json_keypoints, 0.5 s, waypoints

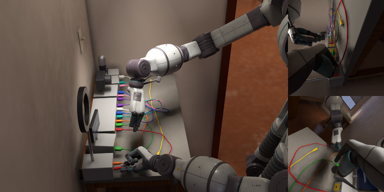R 641 156 124, 20 5 -98, -21 98 1, 8, tips 22 38 153, 24 78 155, 9 54 93. L 649 334 41, 83 18 -53, -28 95 -11, 0, tips 21 -50 153, 25 -65 155, 9 -56 79. Base. Camera 327 1274 1084, 19 -80 -57, -98 -21 -4
{"right": {"points": [617.5, 149.7, 241.9, 644.3, 141.9, 124.4, 638.5, 169.1, 124.5], "thumb": [21.6, 38.0, 153.4], "index": [23.7, 78.4, 155.0], "middle": [8.9, 54.0, 92.8]}, "left": {"points": [549.2, 312.6, 104.8, 645.8, 343.8, 40.1, 651.4, 324.7, 42.3], "thumb": [21.0, -49.9, 152.8], "index": [25.1, -65.4, 154.7], "middle": [8.9, -55.5, 78.9]}, "base": [0.0, 0.0, 0.000]}

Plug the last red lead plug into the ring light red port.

{"right": {"points": [618.5, 149.9, 240.6, 644.9, 142.5, 123.0, 639.4, 168.9, 123.2], "thumb": [21.7, 38.5, 153.4], "index": [23.6, 77.9, 155.0], "middle": [8.9, 53.9, 92.5]}, "left": {"points": [545.5, 311.4, 104.1, 641.1, 346.5, 39.4, 648.6, 321.5, 42.2], "thumb": [21.8, -38.2, 153.3], "index": [23.7, -77.7, 154.9], "middle": [8.9, -53.8, 92.7]}, "base": [-0.2, 0.0, 0.000]}
